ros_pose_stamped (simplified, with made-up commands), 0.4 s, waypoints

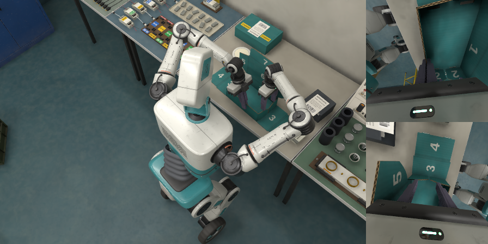R 467 -59 80, 2 -2 -100, -100 -3 -2, 62. L 388 22 50, -1 -34 -94, 100 3 -2, 3. Base. Camera -377 -614 1556, 27 44 -86, 77 -63 -9
right_pose: {position: {x: 0.4670, y: -0.0595, z: 0.0803}, orientation: {x: 0.719, y: -0.695, z: 0.012, w: 0.001}}
right_gripper: {position: 0.0622}
left_pose: {position: {x: 0.3877, y: 0.0217, z: 0.0502}, orientation: {x: 0.686, y: 0.706, z: -0.128, w: 0.119}}
left_gripper: {position: 0.0026}
base: {forward: 0.0000, left: 0.0000, turn_left: 0.000}

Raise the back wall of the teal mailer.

right_pose: {position: {x: 0.4673, y: -0.0566, z: 0.0655}, orientation: {x: 0.721, y: -0.693, z: 0.000, w: 0.001}}
right_gripper: {position: 0.0606}
left_pose: {position: {x: 0.3928, y: 0.0212, z: 0.0492}, orientation: {x: 0.679, y: 0.714, z: -0.118, w: 0.125}}
left_gripper: {position: 0.0296}
